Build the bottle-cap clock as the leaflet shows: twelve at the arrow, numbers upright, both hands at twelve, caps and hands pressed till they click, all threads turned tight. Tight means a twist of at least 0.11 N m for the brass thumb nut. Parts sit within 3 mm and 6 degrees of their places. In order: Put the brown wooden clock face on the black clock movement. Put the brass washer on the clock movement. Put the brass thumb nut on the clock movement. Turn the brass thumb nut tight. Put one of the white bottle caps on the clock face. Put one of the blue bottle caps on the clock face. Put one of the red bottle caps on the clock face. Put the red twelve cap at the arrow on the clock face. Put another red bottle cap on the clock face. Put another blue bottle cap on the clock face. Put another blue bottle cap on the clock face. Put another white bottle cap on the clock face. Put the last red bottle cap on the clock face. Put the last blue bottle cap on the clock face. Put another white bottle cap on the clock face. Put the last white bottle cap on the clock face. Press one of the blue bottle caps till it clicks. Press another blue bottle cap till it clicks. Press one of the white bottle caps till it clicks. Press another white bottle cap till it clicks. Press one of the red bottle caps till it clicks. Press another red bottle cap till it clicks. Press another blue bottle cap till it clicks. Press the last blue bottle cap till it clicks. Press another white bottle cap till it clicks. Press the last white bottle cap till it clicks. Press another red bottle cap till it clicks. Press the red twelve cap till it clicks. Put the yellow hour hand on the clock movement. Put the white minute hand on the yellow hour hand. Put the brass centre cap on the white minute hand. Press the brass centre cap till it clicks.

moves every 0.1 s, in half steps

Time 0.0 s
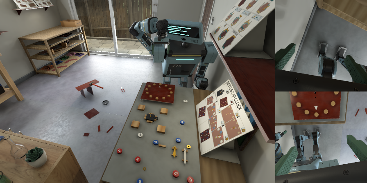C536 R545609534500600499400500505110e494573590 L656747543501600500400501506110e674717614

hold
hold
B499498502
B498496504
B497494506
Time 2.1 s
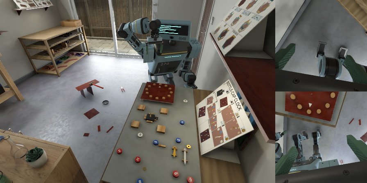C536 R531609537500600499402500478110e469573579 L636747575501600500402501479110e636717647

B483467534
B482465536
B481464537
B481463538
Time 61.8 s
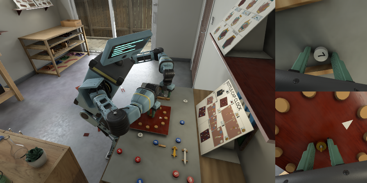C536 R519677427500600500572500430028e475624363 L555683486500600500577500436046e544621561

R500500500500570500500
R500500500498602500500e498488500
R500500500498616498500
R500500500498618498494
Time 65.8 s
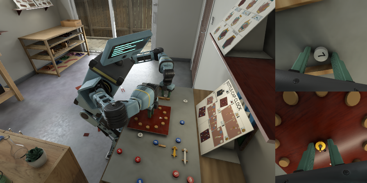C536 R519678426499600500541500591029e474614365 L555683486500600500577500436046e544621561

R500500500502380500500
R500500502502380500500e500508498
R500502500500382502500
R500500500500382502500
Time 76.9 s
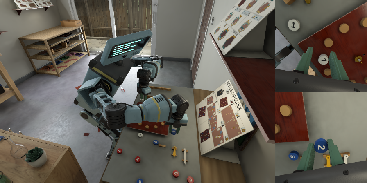C536 R547670387501600500600499490029e473614364 L510665456500600500550500413037e539623526

R402492566500488502500e443490474 L573480601e527468619
R405506564502488502500e451500477 L573484601e519482616
R427518549502492502500 L573490601
R456524530500494502500 L575496601
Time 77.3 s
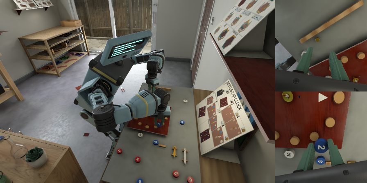C536 R528670400501600500600499498029e462613359 L526661478500600499550499413037e544620551

R482518514 L575500601
R495506505 L574502599
L574506599
R500500500 L568512592e482514590
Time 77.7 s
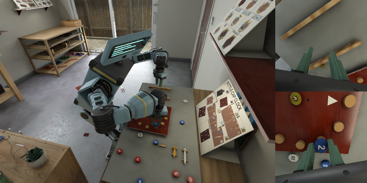C536 R525672402500600500600500500029e461614359 L542662499500600500550500413037e543624575

L551516571
L532518545
L515512520
L505504505
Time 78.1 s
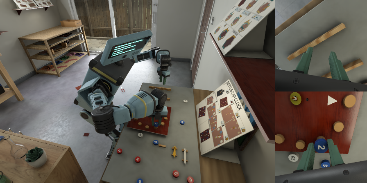C536 R525672402500600500600500500029e461614359 L550665511500600500550500413037e540627585

hold
hold
R500506500
R500514500
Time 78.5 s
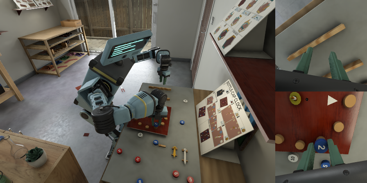C536 R525673402500600500600500500029e462614359 L550665511500600500550500413037e540627585

R500520500
R498520500
R498520500
R500520500
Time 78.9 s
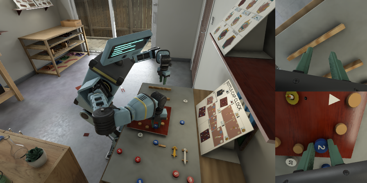C536 R525677402500600500600500500029e462616358 L550665511500600500550500413037e540627585

R500514500
hold
hold
R500506500502500500517
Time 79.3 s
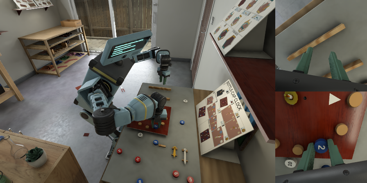C536 R525678402500600500600500500031e462616358 L550665511500600500550500413037e540627585

hold
hold
hold
R500488500
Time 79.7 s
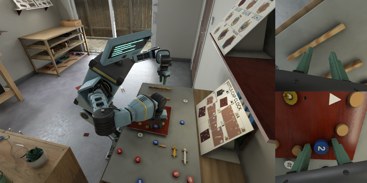C536 R525678402500600501600500500046e462617358 L550665511500600500550500413037e540627585

R500470498
R485460490
R459462472e452512482
R434470453
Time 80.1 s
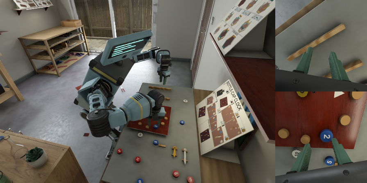C536 R519671397500600500600500500046e457617356 L550665511500600500550500413037e540627585

R415480438
R410488436
R406494433
R404498431500498502500
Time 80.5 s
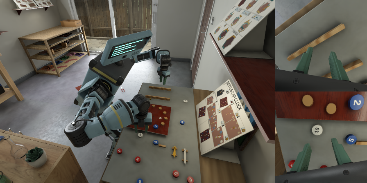C536 R500668383501600500600499500046e434626351 L550665511500600500550500413037e540627585

R404500431
R404506431
R406510433
R417516441
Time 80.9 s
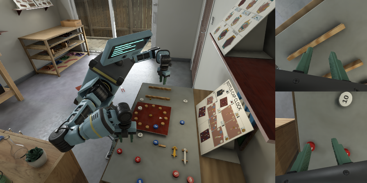C536 R479670368501600500600499500046e411640354 L550665511500600500550500413037e540627585

R435524455
R460538470500500502500e439488522
R483552488e453462516 Le502498500
R495558495
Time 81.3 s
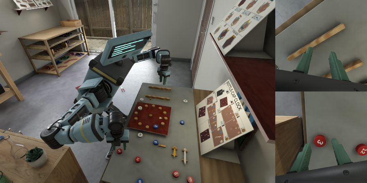C536 R472679363500600500600500500046e398641359 L550665511500600500550500413037e540626585

R498546500500500500500
R500526500
hold
hold
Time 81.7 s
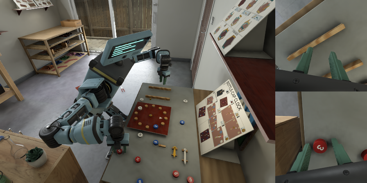C536 R472683363500600500600500500046e396640360 L550665511500600500550500413037e540626585

R500500500
hold
R500500500500500500479
hold
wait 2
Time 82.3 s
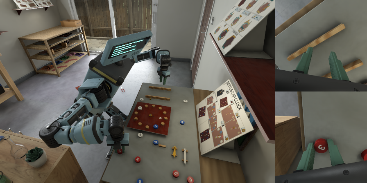C536 R472683363500600500600500500029e396640360 L550665511500600500550500413037e540626585

hold
hold
R502488500500500500495
R502466500
R516448514500496500500
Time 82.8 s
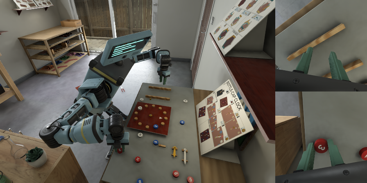C536 R472680363500600500600500500029e397640359 L550665511500600500550500413037e540626585

R539442540500486500500
R565450561500478500500
R580464577500472500500
R589480587500470500500
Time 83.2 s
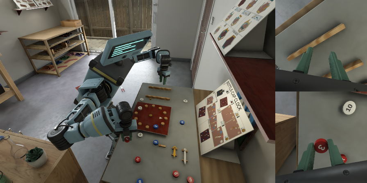C536 R484669375500600500599500515029e414635353 L550665511500600500550500413037e540626585

R591490589500470500500
R589498587502470500500e628470497
R587506586502470500500e626466509
R575514573500474498500e607480514
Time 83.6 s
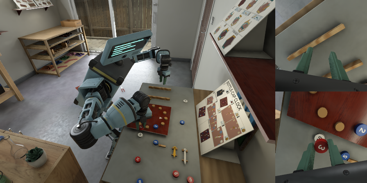C536 R504669394499600500593501537029e442629351 L550665511500600500550500413037e540626585

R554522552500482498500e575494514
R529518528500490498500
R511508510
hold
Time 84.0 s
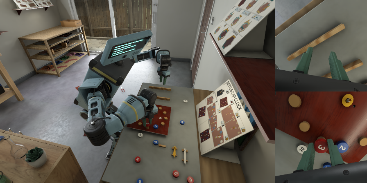C536 R512672402500600500589500545029e453628353 L550665511500600500550500413037e540626585

hold
R498506498500496500500
R498512498500494500500
R500518498
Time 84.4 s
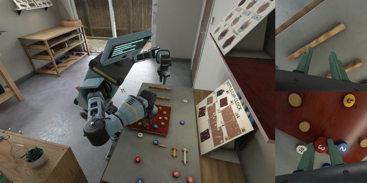C536 R511673402500600500588500547029e452628353 L550665511500600500550500413037e540626585

R500520498
R500522500
R500520500
R500512500
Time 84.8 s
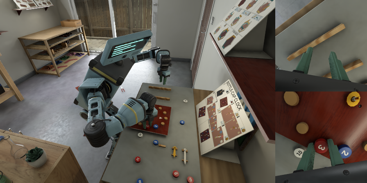C536 R512678402500600500588500548029e452630353 L550665511500600500550500413037e540626585

hold
hold
R500504500500500500510
R500504500500500500508
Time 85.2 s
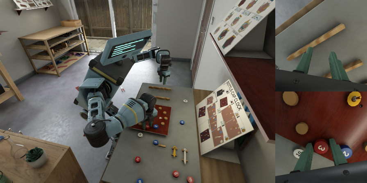C536 R512678402500600500588500548039e452630353 L550665511500600500550500413037e540626585

hold
hold
R498486500
R500464500
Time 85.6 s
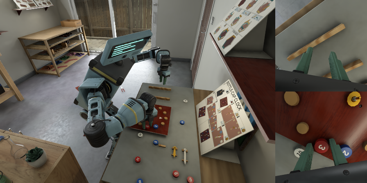C536 R511676401500600500588500548037e452630353 L550665511500600500550500413037e540626585

R500450500
R500448500
R502460500
R500482500
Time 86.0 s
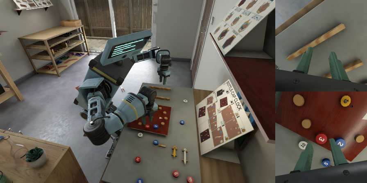C536 R512667402501600500588500548037e453627354 L550665511500600500550500413037e540626585

R500496500
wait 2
B500499500
B502494500
B505486500
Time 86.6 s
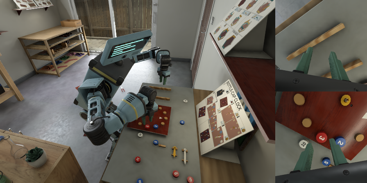C536 R512666400500600499588500548037e453627353 L550665509500600500550500413037e540626584

B508479500
B510474500
B511470500
B511468500
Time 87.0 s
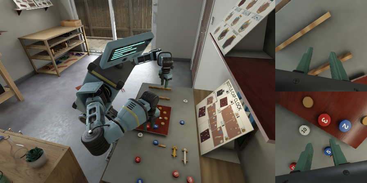C536 R513667388500600500588500548037e455627341 L552665497500600500550500413037e542626573

B512466500
B512467500
B511470500
B510474500
